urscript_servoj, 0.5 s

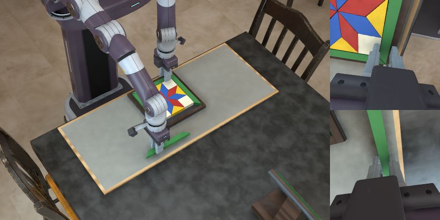R joints -3 83 6 34 0 54 -86, 639 -157 39, 6 0 -100, 100 -1 6, 18. L joints -22 32 43 92 1 11 -68, 382 59 51, 2 -1 -100, -100 0 -2, 23. Torso joints 735. Base. Camera 1433 -734 1488, -50 38 -78, 58 82 3
servoj([-0.0546, 1.4476, 0.1059, 0.5856, 0.0012, 0.9387, -1.5027]) # right
rq_move(205) # right
servoj([-0.3844, 0.5639, 0.7578, 1.6051, 0.0118, 0.1883, -1.1933]) # left
rq_move(194) # left
set_torso([0.735])
set_base([0.000, 0.000, 0.0000])

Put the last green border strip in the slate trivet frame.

servoj([-0.0995, 1.2263, 0.2127, 0.7713, -0.0003, 0.8710, -1.4652]) # right
rq_move(221) # right
servoj([-0.2427, 0.4042, 0.7193, 1.7142, 0.0058, 0.2821, -1.1725]) # left
rq_move(0) # left
